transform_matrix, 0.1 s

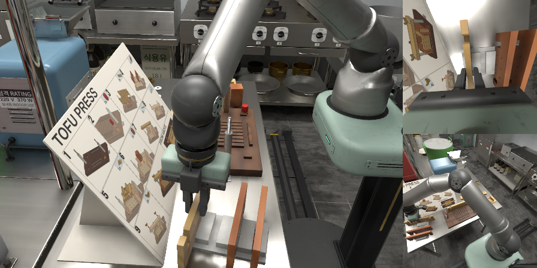R 471 418 67, 0 0 -100, -98 19 0, 17. Camera 443 861 522, 4 -83 -55, -100 -5 1
matrix: -0.194 -0.981 -0.003 0.471 -0.981 0.194 -0.002 0.418 0.003 0.003 -1.000 0.067; gripper: 0.017

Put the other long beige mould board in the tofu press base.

gripper: 0.000
